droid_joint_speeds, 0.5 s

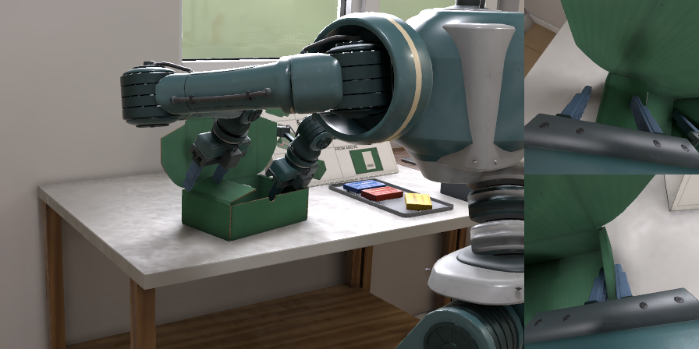R joints 74 31 -99 99 38 -67 80, 539 -105 27, 56 0 -83, 5 -100 3, 13. L joints 81 34 -95 106 46 -74 84, 534 105 105, 56 0 -83, 4 -100 4, 69. Torso joints 328. Base. Camera -579 1004 465, 70 -67 -23, -69 -73 3

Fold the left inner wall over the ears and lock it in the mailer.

[0.00, 0.00, 0.00, 0.00, 0.00, 0.00, 0.00, 0.89, -0.16, -0.09, -0.12, -0.12, -0.24, 0.09, 0.10, 0.52, 0.000, 0.000, 0.000, 0.000]
